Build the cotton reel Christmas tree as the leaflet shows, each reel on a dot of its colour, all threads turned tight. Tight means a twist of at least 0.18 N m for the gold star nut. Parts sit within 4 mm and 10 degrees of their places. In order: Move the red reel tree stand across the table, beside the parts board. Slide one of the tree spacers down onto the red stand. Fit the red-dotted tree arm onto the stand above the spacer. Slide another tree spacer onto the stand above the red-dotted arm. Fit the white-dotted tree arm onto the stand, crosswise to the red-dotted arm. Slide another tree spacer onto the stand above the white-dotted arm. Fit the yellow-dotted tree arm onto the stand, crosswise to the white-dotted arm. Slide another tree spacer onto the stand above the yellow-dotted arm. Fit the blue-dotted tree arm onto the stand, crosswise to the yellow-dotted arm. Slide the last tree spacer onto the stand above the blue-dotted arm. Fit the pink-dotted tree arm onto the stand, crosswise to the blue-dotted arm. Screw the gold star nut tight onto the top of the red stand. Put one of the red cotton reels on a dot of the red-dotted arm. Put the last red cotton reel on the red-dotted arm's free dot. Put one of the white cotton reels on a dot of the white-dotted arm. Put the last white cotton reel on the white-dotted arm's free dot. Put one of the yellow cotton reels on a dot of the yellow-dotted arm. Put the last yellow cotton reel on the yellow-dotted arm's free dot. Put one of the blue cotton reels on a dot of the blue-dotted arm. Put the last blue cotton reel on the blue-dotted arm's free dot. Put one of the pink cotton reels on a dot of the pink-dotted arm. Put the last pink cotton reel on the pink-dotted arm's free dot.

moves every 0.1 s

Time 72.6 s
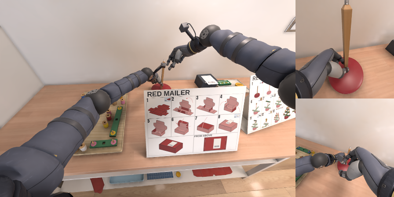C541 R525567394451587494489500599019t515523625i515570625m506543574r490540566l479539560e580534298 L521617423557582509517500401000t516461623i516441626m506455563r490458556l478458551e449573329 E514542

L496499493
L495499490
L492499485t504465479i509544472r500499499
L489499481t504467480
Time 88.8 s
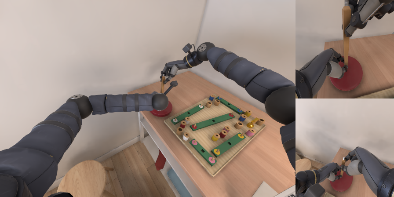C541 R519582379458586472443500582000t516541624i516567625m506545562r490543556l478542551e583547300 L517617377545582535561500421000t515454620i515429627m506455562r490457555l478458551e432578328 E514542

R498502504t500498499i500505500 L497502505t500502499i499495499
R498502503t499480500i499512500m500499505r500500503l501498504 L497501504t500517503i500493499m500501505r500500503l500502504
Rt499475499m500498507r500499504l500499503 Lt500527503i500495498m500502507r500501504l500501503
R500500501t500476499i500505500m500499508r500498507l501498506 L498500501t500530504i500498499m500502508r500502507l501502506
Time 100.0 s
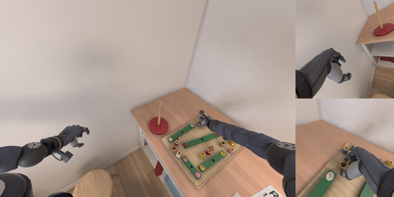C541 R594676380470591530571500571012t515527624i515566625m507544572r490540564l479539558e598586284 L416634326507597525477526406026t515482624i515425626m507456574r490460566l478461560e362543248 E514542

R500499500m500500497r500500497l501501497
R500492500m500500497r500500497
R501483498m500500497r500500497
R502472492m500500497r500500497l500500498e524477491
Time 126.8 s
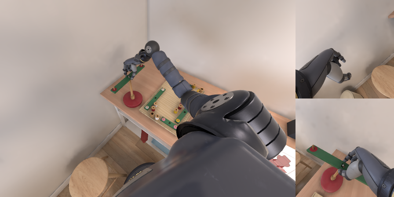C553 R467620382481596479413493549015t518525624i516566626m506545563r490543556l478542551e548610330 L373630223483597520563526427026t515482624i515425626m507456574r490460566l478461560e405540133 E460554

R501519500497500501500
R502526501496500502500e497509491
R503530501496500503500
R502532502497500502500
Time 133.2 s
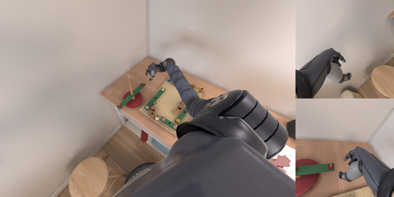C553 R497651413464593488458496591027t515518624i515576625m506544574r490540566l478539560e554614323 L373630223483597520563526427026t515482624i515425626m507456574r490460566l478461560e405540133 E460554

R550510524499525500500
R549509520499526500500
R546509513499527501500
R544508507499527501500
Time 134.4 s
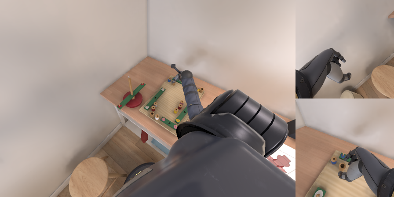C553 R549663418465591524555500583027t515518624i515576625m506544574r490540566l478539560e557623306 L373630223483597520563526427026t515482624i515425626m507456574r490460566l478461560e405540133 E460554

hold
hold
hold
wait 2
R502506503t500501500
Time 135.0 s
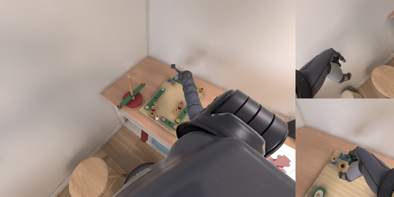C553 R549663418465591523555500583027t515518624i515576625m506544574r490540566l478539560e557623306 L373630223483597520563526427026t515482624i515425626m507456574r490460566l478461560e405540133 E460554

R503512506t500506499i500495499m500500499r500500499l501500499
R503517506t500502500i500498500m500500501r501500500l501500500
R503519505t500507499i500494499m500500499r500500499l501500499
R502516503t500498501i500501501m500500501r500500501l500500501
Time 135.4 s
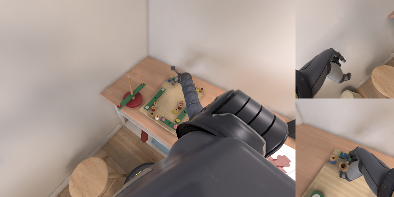C553 R550670421465591523555500583021t515522624i515573625m506544574r490540565l479539559e556622308 L373630223483597520563526427026t515482624i515425626m507456574r490460566l478461560e405540133 E460554

R501510501t500498500
R500505499
hold
hold
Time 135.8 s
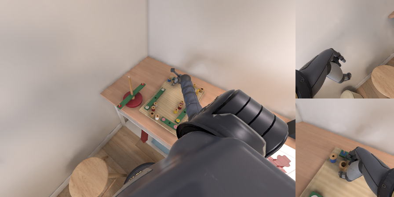C553 R550673421465591523555500583024t515520624i515574626m506543575r490540566l479539560e555622309 L373630223483597520563526427026t515482624i515425626m507456574r490460566l478461560e405540133 E460554

hold
Rt500504500i500495500
Rt500505500i500494500
Ri500494499
Rt500504500i500494499
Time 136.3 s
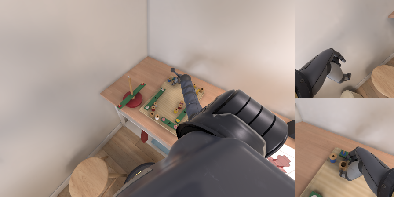C553 R550673421465591523555500583017t515524624i515569626m506543575r490540566l479539560e555622308 L373630223483597520563526427026t515482624i515425626m507456574r490460566l478461560e405540133 E460554

Rt500503500i500495500
Rt500499500i500501500
Rt500505499i500496499m500500499r500500499l500500499
Rt501510497i501491497m500500497r500500497l501500497
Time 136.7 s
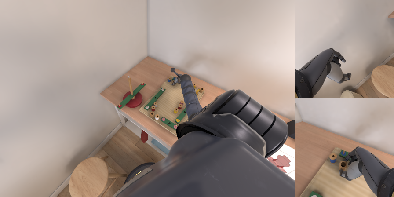C553 R550673421465591523555500583016t515525624i515567625m506544574r490540566l479539560e555622308 L373630223483597520563526427026t515482624i515425626m507456574r490460566l478461560e405540133 E460554

Rt501514497i501487497
Rt501512497i502488497m500500497r500500497
R500498500t501512497i502487496m500500497r500500497l501500497
R500492500t501513497i502486496m500500497
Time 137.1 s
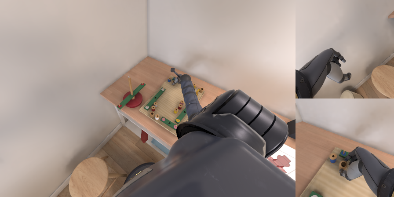C553 R550672421465591523555500583013t515527624i516566625m507544571r490540563l479539557e555622308 L373630223483597520563526427026t515482624i515425626m507456574r490460566l478461560e405540133 E460554

R498483500m500500497r500500497
R492472498m500500497r500500497l500500498
R484463496500499500500
R476457494499498500500i502487497m500500497r500501497l500500498
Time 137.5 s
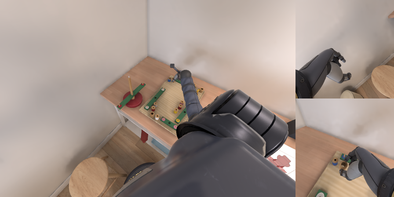C553 R548663420465591523555500583013t514527624i515565625m507544567r490540560l479539554e555623307 L373630223483597520563526427026t515482624i515425626m507456574r490460566l478461560e405540133 E460554

R470454493499497500500
R466456492500496501500t502513497m500500497l500501498
R463460490500495501500
R460462486500495500500i502487496m500501498r499501499e491500504
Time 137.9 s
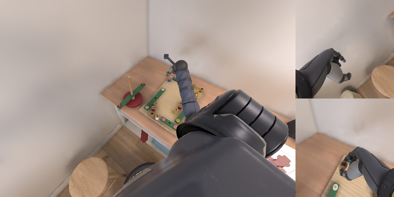C553 R532642416463591521550500587013t514527624i515565625m507544564r490541557l479540552e551623308 L373630223483597520563526427026t515482624i515425626m507456574r490460566l478461560e405540133 E460554

R459464483500496500500
R459465481499497500500r500501499l500501500
R459466480499497500500
R458469478500497501500
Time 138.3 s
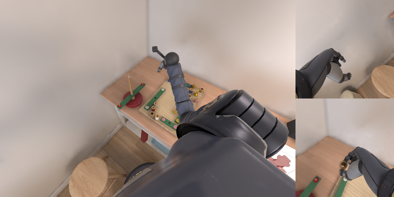C553 R514626407463591519546500589013t514527624i516565625m507545563r490542556l478541551e544624310 L373630223483597520563526427026t515482624i515425626m507456574r490460566l478461560e405540133 E460554

R457472477500497501500r499502499
R455475476
R453479475500498500500e476498504
R452483474499497500500
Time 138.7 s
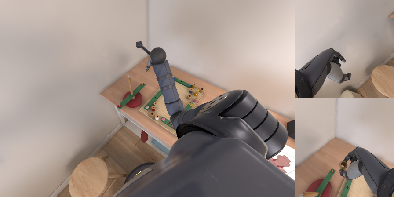C553 R494615396462591518543500590013t514527624i516565625m507545563r490543556l478541551e534623311 L373630223483597520563526427026t515482624i515425626m507456574r490460566l478461560e405540133 E460554

R452485475e479496505
R453488475500498500500e484495507
R457492477e488495507
R468497482e494495507
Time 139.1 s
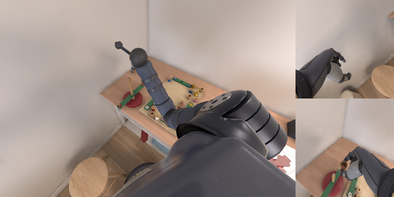C553 R474609385462591517541500591013t514527624i516565625m507545563r489543556l478541551e526621314 L373630223483597520563526427026t515482624i515425626m507456574r490460566l478461560e406540133 E460554

R480501489e497497504
R490502495
R497500499499499501500
hold
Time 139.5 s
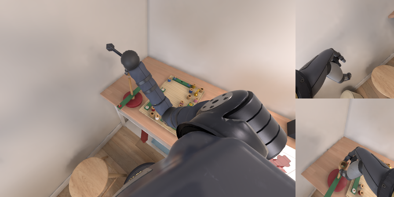C553 R468609381461591517540500592013t514527624i516565625m507545563r489543556l478541551e525620315 L373630223483597520563526427026t515482624i515425626m507456574r490460566l478461560e405540133 E460554

R501500500
hold
Rt503513497
hold
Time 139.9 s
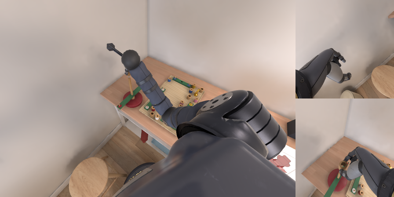C553 R468609381461591516540501592013t515526624i516565625m507545563r489543556l478541551e525621315 L373630223483597520563526427026t515482624i515425626m507456574r490460566l478461560e405540133 E460554

hold
R500505500501500500500
R500511499
R500512499
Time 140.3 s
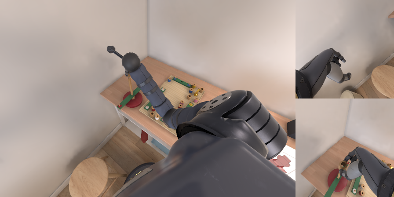C553 R468613381461591517540500592013t516526624i516565625m507545563r489543556l478541551e526622313 L373630223483597520563526427026t515482624i515425626m507456574r490460566l478461560e405540133 E460554

R500512500500500499500
R500512500
R500513500
R500513500
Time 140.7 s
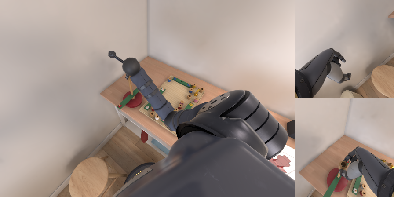C553 R468618381462591517540500592013t516526624i516565625m507545563r489543556l478541551e528623311 L373630223483597520563526427026t515482624i515425626m507456574r490460566l478461560e406540133 E460554

R500515500
R500525500
R500535500
R501541500e515507485
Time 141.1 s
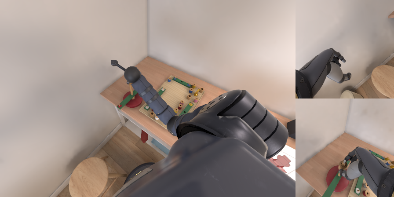C553 R468631381462591517540500592013t516526624i516565625m507545563r489543556l478541551e531626306 L373630223483597520563526427026t515482624i515425626m507456574r490460566l478461560e406540133 E460554

R501543500e516505487
R501544500e516504491
R500543500e513503492
R500537500
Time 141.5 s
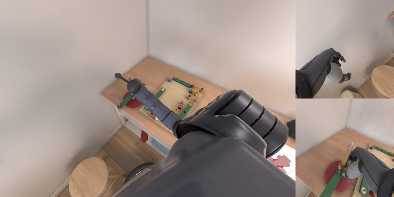C553 R468650381462591517540500592013t516526624i516565625m507545563r489543556l478541551e537628301 L373630223483597520563526427026t515482624i515425626m507456574r490460566l478461560e405540133 E460554

R500529500e508501497
R500521500e507500501
R501513500
R501506500
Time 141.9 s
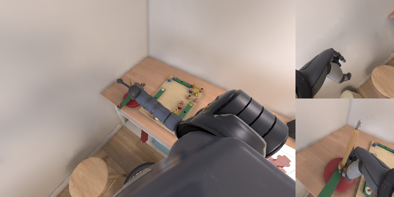C553 R468658381462591517540500592013t516526624i516565625m507545563r489543556l478541551e540628300 L373630223483597520563526427026t515482624i515425626m507456574r490460566l478461560e405540133 E460554

hold
hold
Rt501510498i501490497
Rt500503499i500497499
Rt500499500i500501500
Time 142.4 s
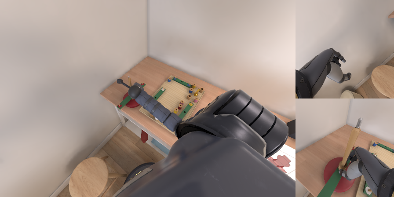C553 R468658381462591517540500592014t516526624i515565625m507545563r489543556l478541551e540628300 L373630223483597520563526427026t515482624i515425626m507456574r490460566l478461560e405540133 E460554

R500499500t500498500i500502500
Rt500497500i500503500
Rt500496500i500504500
Rt500493500i500508500m500499505r500498504l500499502
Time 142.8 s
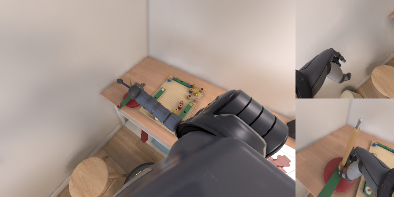C553 R468658381462591517540500592020t515522624i515570625m507545563r489543556l478541551e540628300 L373630223483597520563526427026t515482624i515425626m507456574r490460566l478461560e405540133 E460554

Rt500495500i500507500m500498507r500499503l501498505
Ri500505500m500499509r500498507l500499504
Rr500500504
R500499500m500501504l500500502
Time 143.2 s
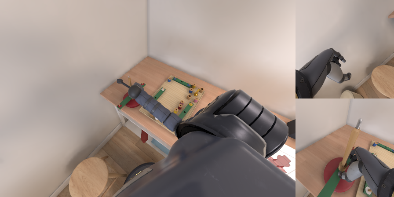C553 R468658381462591517540500592026t515518624i515576625m507543572r490541562l478540556e540628300 L373630223483597520563526427026t515482624i515425626m507456574r490460566l478461560e405540133 E460554

R500494500r500500502
R500488500l501500502
R500484500500498500500r500500502
R500483501500495500500m499500501r500500502l501500502
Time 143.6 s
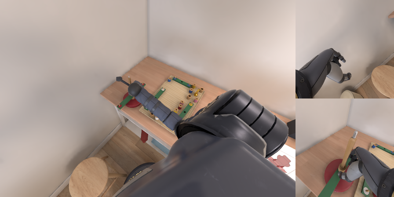C553 R468653381461591516538500593027t515518624i515576625m507544573r490541564l478540558e540628301 L373630223483597520563526427026t515482624i515425626m507456574r490460566l478461560e406540133 E460554

R501488501500490500500
R501492501500483500500m500500501r500499501
R502495502500478500500r500499501e530490516
R502496503500475501500
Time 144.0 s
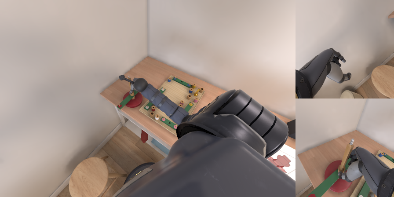C553 R468649382459591505511499599027t515518624i515576625m506544574r490540566l479540559e548625306 L373630223483597520563526427026t515482624i515425626m507456574r490460566l478461560e405540133 E460554

R502495502500473501500
R503493503500473500500
R506489507500474500500
R510486512499476500500
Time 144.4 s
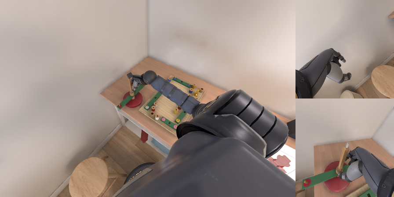C553 R470645383460591489471499596027t515518624i515576625m506544575r490540566l479540559e560616317 L373630223483597520563526427026t515482624i515425626m507456574r490460566l478461560e405540133 E460554

R518486521499477500500
R524489530500478500500
R527496535500478501500
R525505537499478501500
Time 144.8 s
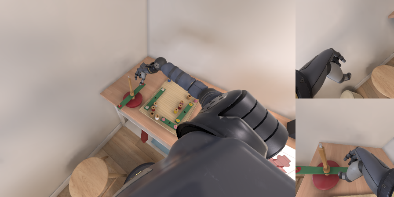C553 R481643396466591475441500581027t515518624i515576625m506544575r490540566l479540559e567604329 L373630223483597520563526427026t515482624i515425626m507456574r490460566l478461560e405540133 E460554

R519515534500479500500
R513523528501480500500
R508525519500483500500
R504523512500488500500
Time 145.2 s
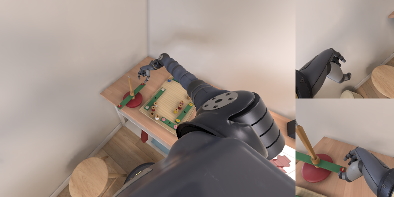C553 R486652407474590466421500562027t515518624i515576625m506544575r490540566l479540559e554599338 L373630223483597520563526427026t515482624i515425626m507456574r490460566l478461560e406540133 E460554

R502516506501494500500
hold
hold
hold
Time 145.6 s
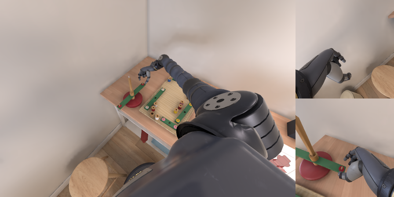C553 R486654408475591466419499559027t515518624i515576625m506544575r490540566l479540559e548598340 L373630223483597520563526427026t515482624i515425626m507456574r490460566l478461560e405540133 E460554

hold
R500501500
hold
hold
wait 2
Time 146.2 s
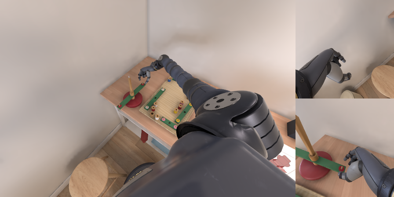C553 R486655408475591466419499559027t515518624i515576625m506544575r490540566l479540559e549598340 L373630223483597520563526427026t515482624i515425626m507456574r490460566l478461560e405540133 E460554

R500507500
R501514500500499499500
R501518500
R502518500
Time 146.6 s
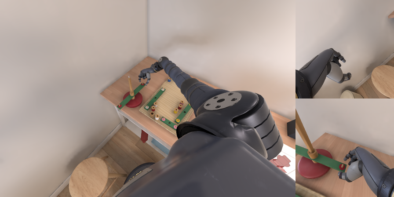C553 R487660408476591466419500558027t515518624i515576625m506544575r490540566l479540559e546599340 L373630223483597520563526427026t515482624i515425626m507456574r490460566l478461560e405540133 E460554

R503513498
R505506497
R506502496
R506500496
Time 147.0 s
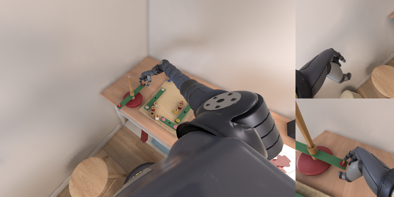C553 R488664407476591466419500559027t515518624i515576625m506544575r490540566l479540559e546600339 L373630223483597520563526427026t515482624i515425626m507456574r490460566l478461560e405540133 E460554

R504500497499500500500
hold
R497498502
R496495503
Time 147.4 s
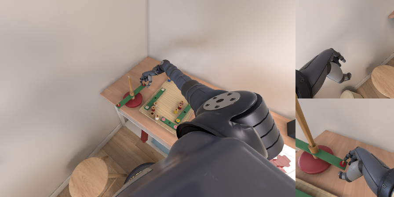C553 R489663406476591465419501559027t515518624i515576625m506544575r490540566l479540559e547600339 L373630223483597520563526427026t515482624i515425626m507456574r490460566l478461560e405540133 E460554

R497489502
R500483500
R501482499
R501485500
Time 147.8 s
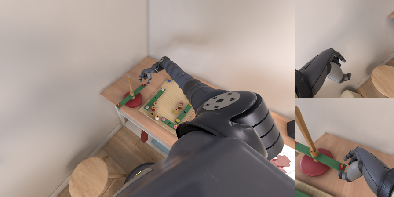C553 R489658407476591465419501559027t515518624i515576625m506544575r490540566l479540559e550599339 L373630223483597520563526427026t515482624i515425626m507456574r490460566l478461560e405540133 E460554

R499491500
hold
R500500500
hold
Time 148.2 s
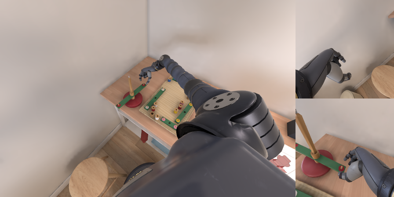C553 R488655406476591465419501559027t515518624i515576625m506544575r490540566l479540559e550599339 L373630223483597520563526427026t515482624i515425626m507456574r490460566l478461560e406540133 E460554

hold
hold
R500499500
R500495500e501495500 L500495500e500495500
R500487500e501487500 L500487500e500487500
